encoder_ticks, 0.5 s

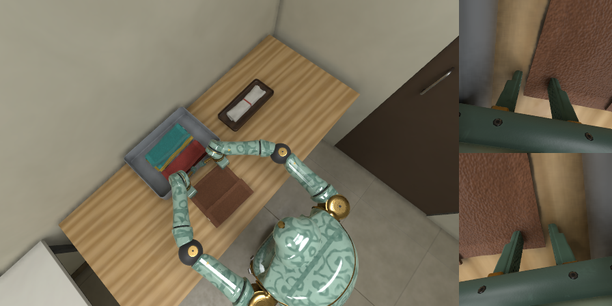R joints 121 9 -97 54 -114 112 -79, 686 -75 14, -6 2 -100, 100 -4 -6, 37. L joints 127 13 -111 55 -100 105 -85, 696 133 14, -7 0 -100, -100 -1 7, 38. Torso joints 89. Base. Camera 393 121 1180, 24 -22 -94, -72 -69 -2
3423,2147,948,2660,751,3320,1145,37,3491,2201,790,2670,911,3245,1082,38,89,0,0,2048

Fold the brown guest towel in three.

3421,2150,948,2669,750,3317,1153,32,3488,2203,792,2670,914,3243,1081,33,89,0,0,2048
